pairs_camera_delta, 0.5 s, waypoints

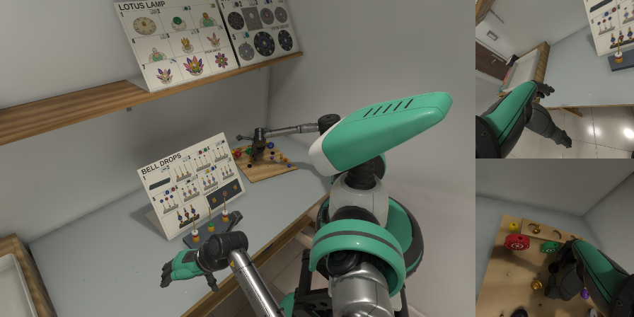R 95 -10 1562, -1 82 57, 5 -57 82, 20, tips 17 22 107, 17 72 108, 7 43 74, -10 40 66, -21 39 60. L -113 307 707, 0 83 56, 95 17 -26, 96, tips 15 12 123, 21 -106 124, 4 -106 125, -13 -107 122, -28 -104 102. Base. Camera 883, 0 -83 -56

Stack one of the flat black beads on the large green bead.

R: position x=+0 y=+8 z=+6 grip=+1 thumb thumb_x=-1 thumb_y=+0 thumb_z=+0 index index_x=+0 index_y=+0 index_z=+0 middle middle_x=+0 middle_y=+0 middle_z=+0 ring ring_x=+0 ring_y=+0 ring_z=+0 little little_x=-1 little_y=+0 little_z=+0 | L: position x=+0 y=+0 z=+0
